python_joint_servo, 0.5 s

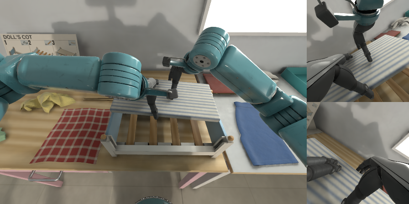R joints 74 26 -53 111 43 -99 69, 542 -75 979, -3 21 -98, 100 -5 -4, 96, tips 24 -31 115, 22 87 125, 4 86 126. L joints 99 23 -84 126 55 -90 102, 441 -3 978, -2 -21 -98, -100 5 1, 96, tips 22 -1 126, 26 -140 101, 4 -153 102. Torso joints 246. Base. Head 0 49. Camera 172 0 1297, 66 0 -75, 0 -100 0
right.servo_j([1.300, 0.447, -0.923, 1.933, 0.753, -1.725, 1.209])
right.gripper.move(0.096)
right.move_thumb(0.024, -0.031, 0.115)
right.move_index(0.022, 0.087, 0.125)
right.move_middle(0.004, 0.086, 0.126)
left.servo_j([1.732, 0.407, -1.466, 2.194, 0.955, -1.576, 1.777])
left.gripper.move(0.096)
left.move_thumb(0.022, -0.001, 0.126)
left.move_index(0.026, -0.140, 0.101)
left.move_middle(0.004, -0.153, 0.102)
torso.move(0.246)
base.move(0.000, 0.000, 0.000)
head.move(-0.001, 0.849)

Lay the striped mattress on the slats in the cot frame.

right.servo_j([1.299, 0.446, -0.923, 1.936, 0.756, -1.725, 1.210])
right.gripper.move(0.088)
right.move_thumb(0.023, -0.032, 0.114)
right.move_index(0.019, 0.083, 0.126)
right.move_middle(0.003, 0.082, 0.125)
left.servo_j([1.732, 0.405, -1.466, 2.187, 0.953, -1.576, 1.778])
left.move_thumb(0.019, -0.010, 0.128)
left.move_middle(0.004, -0.154, 0.102)
base.move(-0.014, 0.000, 0.000)
